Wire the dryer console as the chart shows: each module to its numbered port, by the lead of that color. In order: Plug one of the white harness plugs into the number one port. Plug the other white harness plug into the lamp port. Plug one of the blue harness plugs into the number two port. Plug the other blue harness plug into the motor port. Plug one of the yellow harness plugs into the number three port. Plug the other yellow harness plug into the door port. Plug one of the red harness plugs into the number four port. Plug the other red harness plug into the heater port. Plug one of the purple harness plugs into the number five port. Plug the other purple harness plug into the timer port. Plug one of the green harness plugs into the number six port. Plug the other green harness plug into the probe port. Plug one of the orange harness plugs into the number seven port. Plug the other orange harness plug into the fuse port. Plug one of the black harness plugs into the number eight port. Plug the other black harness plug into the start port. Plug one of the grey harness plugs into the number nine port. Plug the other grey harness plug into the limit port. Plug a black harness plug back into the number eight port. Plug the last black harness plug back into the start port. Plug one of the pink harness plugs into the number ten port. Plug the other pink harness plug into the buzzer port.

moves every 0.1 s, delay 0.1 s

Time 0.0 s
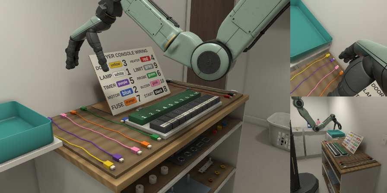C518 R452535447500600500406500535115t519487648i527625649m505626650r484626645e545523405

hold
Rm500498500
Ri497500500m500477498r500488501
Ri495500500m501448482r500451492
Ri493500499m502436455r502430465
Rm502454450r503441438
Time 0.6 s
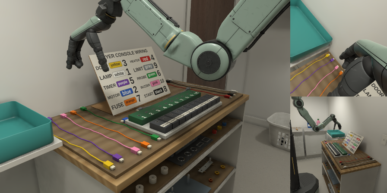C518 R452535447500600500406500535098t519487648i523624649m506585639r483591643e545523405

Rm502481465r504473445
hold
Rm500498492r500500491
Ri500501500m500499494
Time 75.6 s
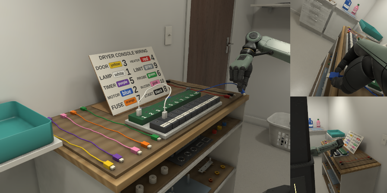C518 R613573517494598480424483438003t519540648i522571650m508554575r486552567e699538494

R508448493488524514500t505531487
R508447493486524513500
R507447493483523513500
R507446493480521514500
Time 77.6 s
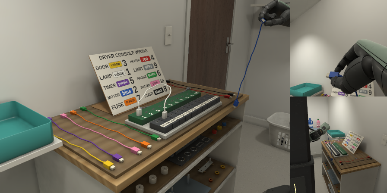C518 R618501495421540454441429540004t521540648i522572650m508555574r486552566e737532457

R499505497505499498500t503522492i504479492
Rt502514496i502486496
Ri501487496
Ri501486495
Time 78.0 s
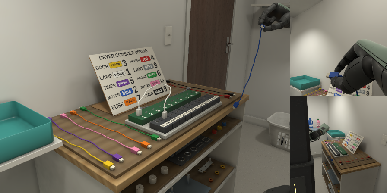C518 R617504494422546457439428533004t521540648i522571650m508555575r486551567e738532458

hold
B502500500
B508500500
B519500501
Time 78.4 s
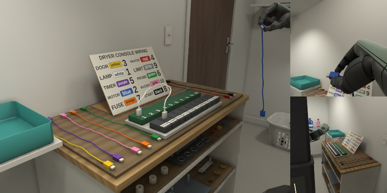C518 R617504494422546457439428533004t521540648i521571650m508555575r486551567e738532457

B530500501
B539500502
B547500503
B553500503
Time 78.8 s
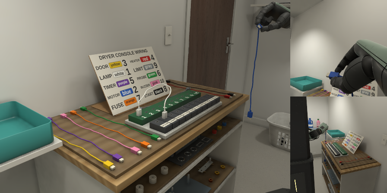C518 R609504485422546457439428533004t521540648i521571650m508555575r486551567e730532448

R500500500 B556500503
B556500503
B555500503
B552500503
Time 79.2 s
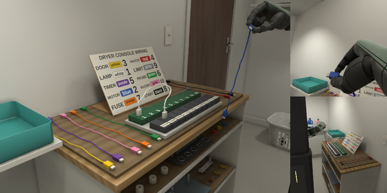C518 R593504465423546456439428532004t521540648i521571650m508555575r486551567e714532430

Rt500514495 B546500503
B539500502
B529500502
B518500501
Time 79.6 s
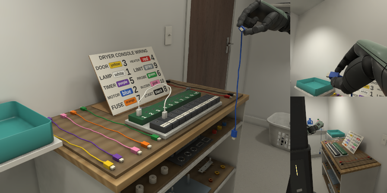C518 R579504449423546456438428531004t520540648i521571650m508555575r486551567e701532415

hold
hold
hold
hold
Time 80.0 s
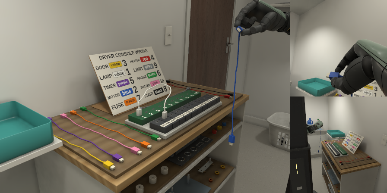C518 R576504445423546456438428531004t520539648i521571650m508555575r486551567e698532412

hold
hold
hold
hold
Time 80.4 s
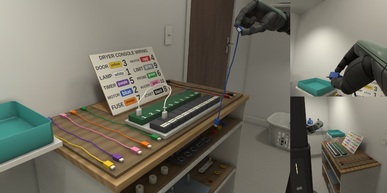C518 R576504445423546456438428531004t520539648i521571650m508555575r486551567e698532412

hold
R495504498500500497500
R488510495499499494500
R479518493498499490500t501516495i502485495
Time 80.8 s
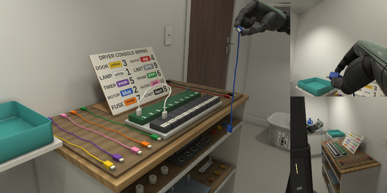C518 R576505445424548456437429532004t520539648i521571650m508555575r486551567e698532413

R471524492497500487500t502519494i503482493m500499500
R467529490497501486500t502523492i504479491
R464531489499503486500t503527490i505475489
R460531494503504488500t503530488i505472487
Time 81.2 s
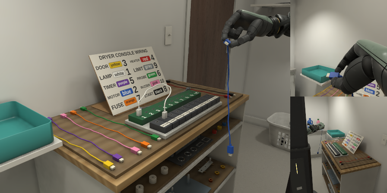C518 R564515441434558453425443534003t520540648i521571649m508554575r486551567e694536424

R456530502509503491500t504532487i503470486
R453527512516501495500t507530488
R451524521521499498500t510530488
R449522527525496499500
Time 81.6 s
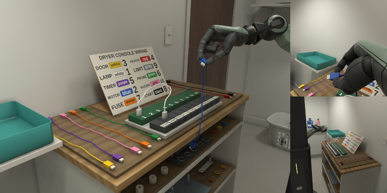C518 R546529442441572463419449530002t515541648i522570649m508554575r486551567e679539434

R449521530527494499500
R451521530527493498500t507532487i505471487
R455521527527492497500
R462522523527490497500
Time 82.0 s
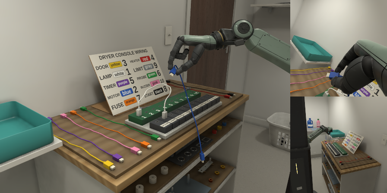C518 R523539455445583488417445502003t520540648i522570649m508554575r486551567e657539441

R471523518528489497500
R480524512528488498500
R488524508528486498500
R491525506527485497500
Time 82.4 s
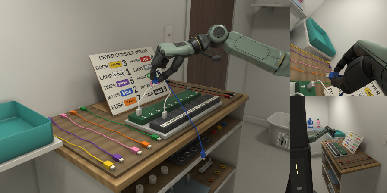C518 R510550464448584514417455466002t520541648i524570650m508554575r486551567e643536446

R492526505526485497500
R492526505523486497500
R493527505519488496500
R494525504513491495500
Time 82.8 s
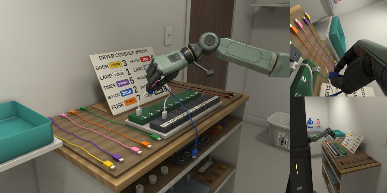C518 R506561467446577534427478435002t520541648i524571650m508554575r486551567e638534447

R495524504508495495500t507531487i503470486
R496520503503498496500t503532487i503468485
R497517502500499496500
R499512501499500497500i506469486
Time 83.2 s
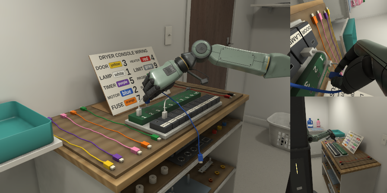C518 R503572469448575540433493426003t520540648i522570650m508554575r486551567e633532448

R499506500499500498500t503525491i504475490m500501500r500501499
R500502500t503518495i503482494m500501499
Rt502515496i502485495
Ri503484495
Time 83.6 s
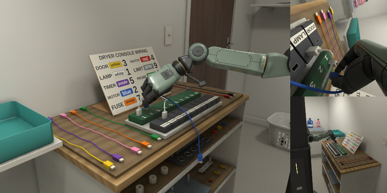C518 R503575470450577539433494426003t519540648i521571650m508554575r486552566e631531448

Rm500500501r500500501
hold
hold
hold
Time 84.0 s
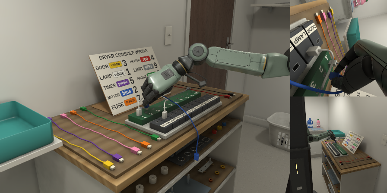C518 R503575470450577539433494426004t518540649i522571650m508555575r486552567e631531448

hold
hold
hold
hold
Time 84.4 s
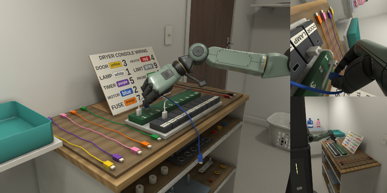C518 R503575470450578539433494426004t518540649i522571650m508555575r486552567e631531448

hold
hold
hold
hold
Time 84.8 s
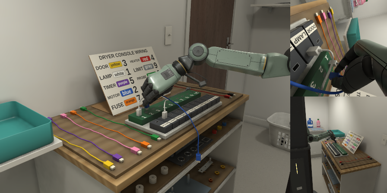C518 R503575470450578539433494426004t518540649i522571650m508555575r486552567e631531448

hold
hold
hold
hold
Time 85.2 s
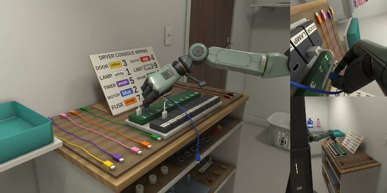C518 R503575470450578539433494426004t518540649i522571650m508555575r486552567e631531448

hold
hold
hold
hold
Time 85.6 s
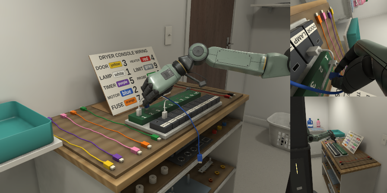C518 R503575470450578539433494426004t518540649i522571650m508555575r486552567e631531448

hold
hold
hold
hold
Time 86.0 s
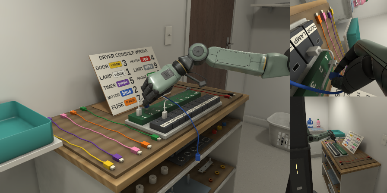C518 R503575470450578539433494426004t518540649i522571650m508555575r486552567e631531448

hold
hold
R500502498501502502500
R500504497501504503500
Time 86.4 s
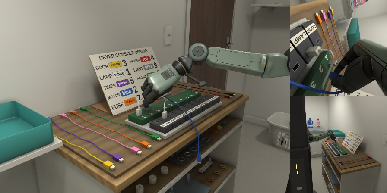C518 R503575470450578539433494426004t518540649i522571650m508555575r486552567e631531448

R501504498501503502500t503518495i502482494r500499500
R501503499t503517495i502484494
R500504499
R500504500500501501500
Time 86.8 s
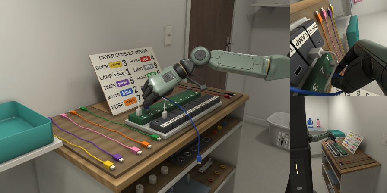C518 R503577469450576542430493429004t519540649i521571650m508555575r486552567e633532447

R500504501499502502500
R500504500498502502500
R501503500t503519494i503482494
Rt503522492i503479492
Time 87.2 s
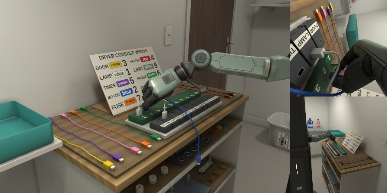C518 R503578469449575542429491431004t518540649i522571650m508555575r486552567e634533447

Rt504525491i504475490
Rt504528489i505472488
Rt505531488i506469487
Rt506534486i507466484
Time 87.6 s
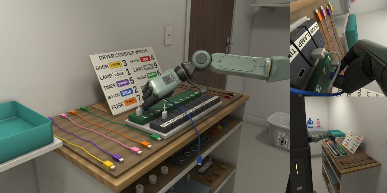C518 R503578469449575542428490431003t517541648i521571650m508555575r486552567e634533447

R500502501
hold
hold
hold
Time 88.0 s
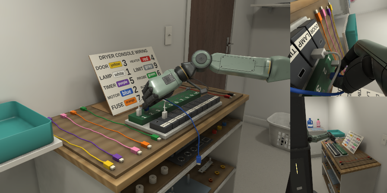C518 R503579469449575542428490431003t517541648i521571650m508555575r486552567e634533447

hold
hold
R500503501499501500500
R500504501497501500500
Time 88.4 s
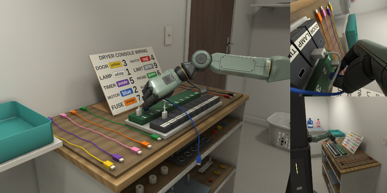C518 R503579469449575542428490431003t517541648i521571650m508555575r486552567e634533447

R500505501497501500500
R500507502497502501500
R500508502498502501500
R501509501498502501500
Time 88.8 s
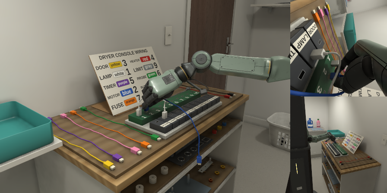C518 R503579469449576540427486433002t516542648i521571650m508555575r486552567e635533447

R500508501
hold
hold
R501509501500500501500
